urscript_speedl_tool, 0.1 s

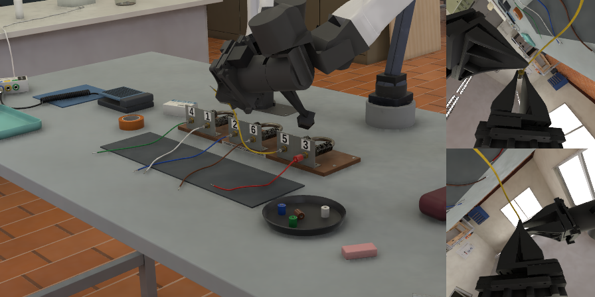R 7 346 1208, -69 16 -71, 60 -42 -68, 0. L -12 327 1196, -72 19 66, -46 59 -67, 11. Camera 1293, -1 33 94, 100 4 0

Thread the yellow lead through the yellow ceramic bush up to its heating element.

speedl(in_tool([-0.003, -0.002, 0.000, 0.00, 0.00, 0.00]), a=5) # right
rq_move(255) # right
speedl(in_tool([0.000, 0.000, 0.000, 0.00, 0.00, 0.00]), a=5) # left
rq_move(230) # left
